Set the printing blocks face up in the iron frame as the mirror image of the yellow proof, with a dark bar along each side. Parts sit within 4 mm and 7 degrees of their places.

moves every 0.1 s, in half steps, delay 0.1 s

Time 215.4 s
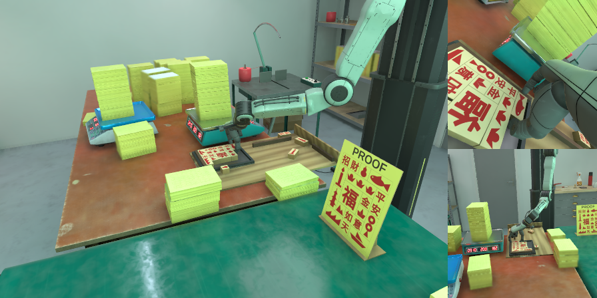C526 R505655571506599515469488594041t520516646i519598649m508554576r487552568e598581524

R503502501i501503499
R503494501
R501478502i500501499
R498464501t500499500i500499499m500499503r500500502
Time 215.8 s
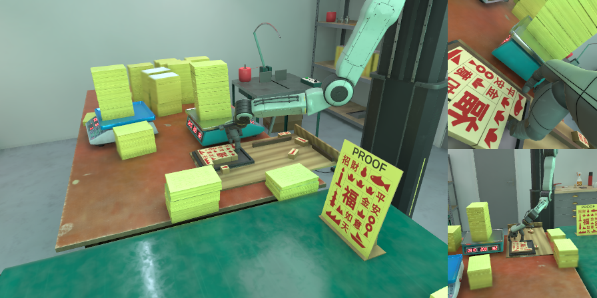C526 R506654571507599514469489594044t520514646i520600648m508554576r487551569e598581524

R500474500i499499499m500499506r500498506
Rt499499500m500500507r500498508
R500500500t498499500m500500507r500498507
Rm500499506r500499505
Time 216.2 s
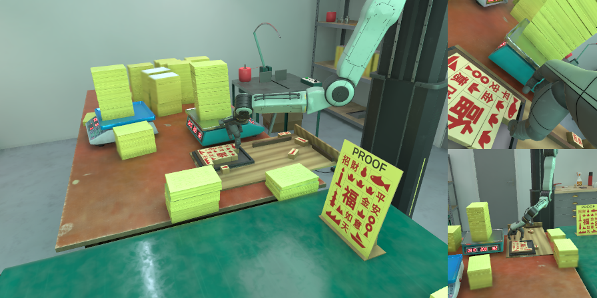C526 R506650571507599513469490594044t520514646i520599647m508553583r487549576e599581524

Rm500499505
hold
R498496485498484501500t501501497i500497494r500500501
R492492457494456506500t502505490i501494489
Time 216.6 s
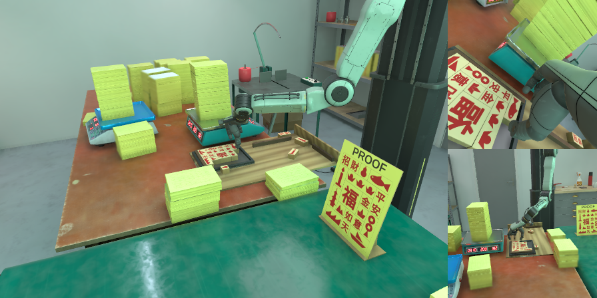C526 R505649571507599513467490594043t518513646i519599647m508552589r487548579e599581524

R489490440491438508500t503508485i503492485
R489492435491434508500t502510487i502491490
R488496438490436506500t502510492i501496495
R488500445489440504500t500504497i500497499
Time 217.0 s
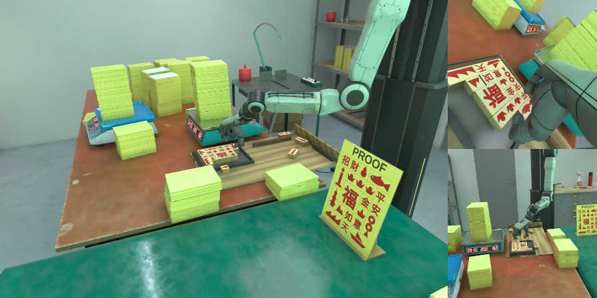C526 R503648558498600508429493571027t522524630i522588631m508552589r487548580e612585522

R485502449489444504500t500500499i500496500
R485504449488444502500t500499500
R488506450487444501500t500501500i500498500
R487508448487444501500i500499500
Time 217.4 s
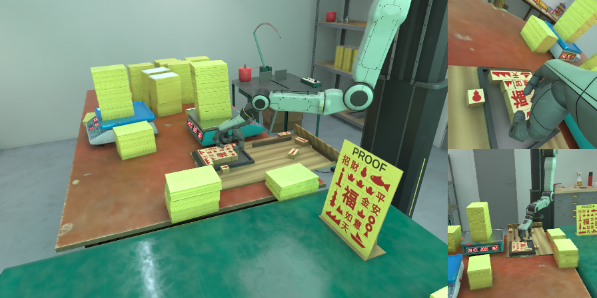C526 R499648546495600498406496534023t522526629i522584631m508552589r487548580e616585522

R486512446488444500500t501504499i501496498m500500499r500500498
R483512445487444498500t500502500i500500499m500500501r500501500
R484514447488444495500t500501500i500501500r500500501
R485514453491450496500r500500501
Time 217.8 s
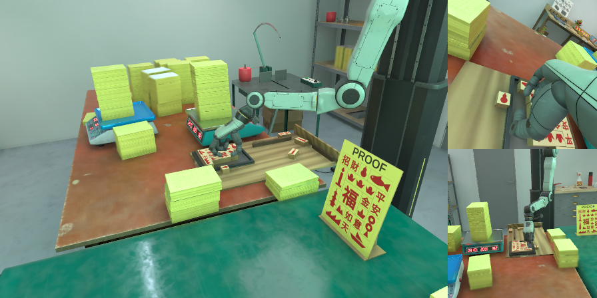C526 R496651533500599489400499492019t522529628i523582630m508552589r487549579e610584524

R489512465492462498500
R493506476494476497500
R498502488496488497500
hold
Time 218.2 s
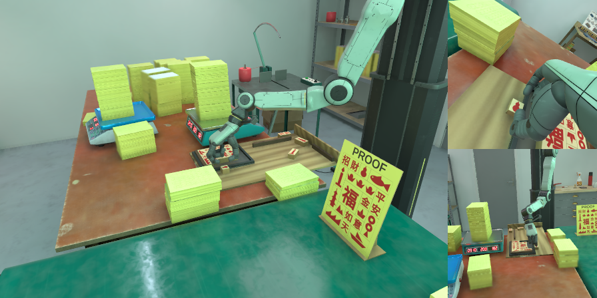C526 R494653526505599486405500468020t522529629i523583630m508552590r487548580e601581527

hold
hold
R499516503500502500500
R499530503499504503500
R500530500
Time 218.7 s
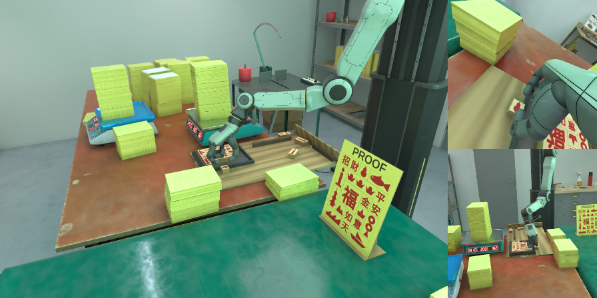C526 R495654526506599485405500467020t522529628i523583630m508552590r487548580e600581527

R502524499
R500518500
R500512500
hold
